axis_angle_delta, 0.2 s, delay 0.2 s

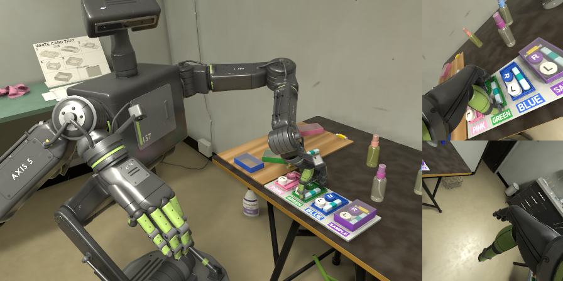R 381 -328 248, 0 0 -100, 100 0 0, 96, tips 15 -12 123, 21 106 124, 4 106 125, -13 107 122, -28 104 102. L 490 195 33, 0 1 -100, -42 -91 0, 45, tips 16 -6 125, 15 -88 126, 6 -44 69, -10 -41 60, -22 -40 54. Base. Camera 709 -628 620, -51 74 -44, 84 53 -8

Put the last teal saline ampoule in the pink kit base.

right position: 0.0 0.0 0.0
left position: 0.0 0.0 0.3; gripper: 4.6; thumb: -0.1 0.1 0.0; index: 0.0 0.0 0.0; middle: 0.0 0.0 0.5; ring: 0.0 0.0 0.4; little: 0.1 0.3 0.4
base: 0.0 0.0 0.0
